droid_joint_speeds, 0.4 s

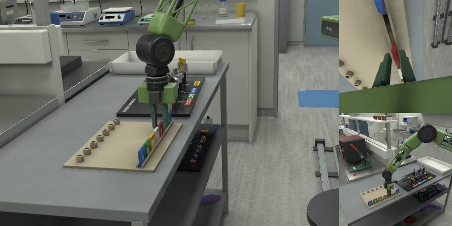R joints -14 64 81 0 35 135, 969 234 37, 0 0 -100, -86 51 0, 22. Torso joints 849. Base. Camera 1320 1566 546, -26 -91 -32, -95 29 -6

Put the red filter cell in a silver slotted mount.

[0.00, 0.01, 0.00, 0.00, 0.00, 0.00, 1.00, 0.000, 0.000, 0.000, 0.000]
